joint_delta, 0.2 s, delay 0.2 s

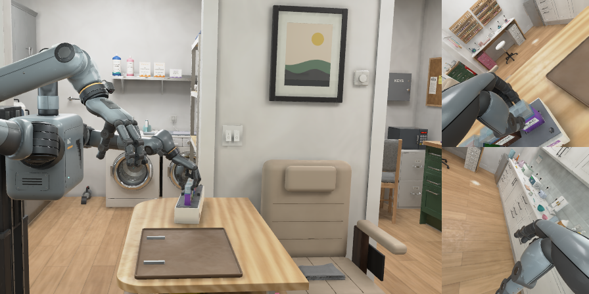R joints 93 145 -69 121 -81 81 -147, 348 -453 1261, 0 1 -100, 83 -56 0, 96, tips 17 -13 122, 29 106 123, 6 107 125, -18 107 121. L joints -24 80 14 129 57 -53 33, 488 393 1010, 5 0 -100, -100 6 -5, 22, tips 16 -27 123, 25 -65 125, 6 -66 125, -14 -43 56. Torso joints 696. Base. Camera 521 -1506 1424, 5 99 -13, 100 -5 3

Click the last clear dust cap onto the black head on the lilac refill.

R500501500500500500500500t500500500 L483496622528584420473521t501512500i501487500m500487500r500502506 B500500500
